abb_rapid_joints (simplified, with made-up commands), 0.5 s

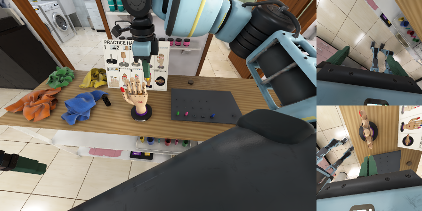R joints 130 29 -86 91 103 -101 1, 517 -135 1076, -1 -1 -100, 88 -47 -1, 2. L joints 124 66 -78 139 -72 100 -105, 327 263 1033, 0 0 -100, 0 -100 0, 110. Torso joints 414. Base. Head -24 51. Camera 179 -31 1315, 57 -26 -78, -41 -91 0
T_ROB_R: MoveAbsJ [129.5,29.2,-85.5,90.8,102.6,-101.4,1.1], v10, fine, tool0;
T_ROB_R: g_MoveTo 2.3;
T_ROB_L: MoveAbsJ [124.5,66.3,-77.7,138.8,-72.4,100.5,-105.5], v10, fine, tool0;
T_ROB_L: g_MoveTo 110.0;
Set_torso [414.0];
Set_base [0.0,0.0,0.0];
Set_head [-24.1,51.1];

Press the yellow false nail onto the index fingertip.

T_ROB_R: MoveAbsJ [131.5,13.3,-86.0,70.3,102.2,-102.5,-3.8], v200, fine, tool0;
T_ROB_R: g_MoveTo 0.0;
T_ROB_L: MoveAbsJ [124.6,66.1,-77.6,138.7,-72.2,100.6,-105.3], v10, fine, tool0;
Set_torso [412.7];
